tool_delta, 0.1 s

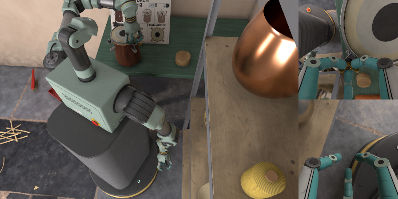R 41 1506 372, 3 91 -42, -95 15 27, 36, tips 0 -26 146, 22 13 147, -22 13 147. L -130 850 933, 0 100 -1, -31 1 95, 12, tips 0 15 131, 12 -6 129, -12 -7 130. Base. Camera 1839, -4 85 53, 100 4 0

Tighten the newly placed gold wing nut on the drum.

R500500500500500500501t500500501i501500500m500500500 L500501500500500552488t500485490i482510485m520512483 B500500500
